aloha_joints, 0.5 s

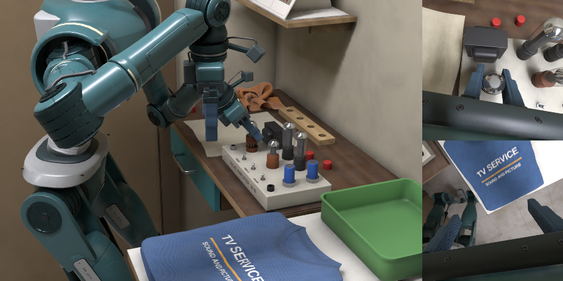R joints 103 76 -73 121 -70 113 -140, 330 -330 1119, 0 1 -100, 16 -99 -1, 110. L joints 11 17 -41 133 -15 -109 53, 398 144 892, 61 19 -77, 29 -96 -1, 28. Torso joints 400. Base. Camera 457 -1409 1567, -10 91 -41, 99 11 -1
[0.196, 0.288, -0.714, 2.313, -0.263, -1.897, 0.921, 0.25, 1.803, 1.335, -1.276, 2.114, -1.229, 1.971, -2.445, 1.00, 0.400, 0.000, 0.000, 0.000]

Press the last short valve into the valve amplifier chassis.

[0.181, 0.295, -0.717, 2.302, -0.267, -1.873, 0.930, 0.00, 1.803, 1.334, -1.276, 2.113, -1.229, 1.971, -2.445, 1.00, 0.400, 0.000, 0.000, 0.000]
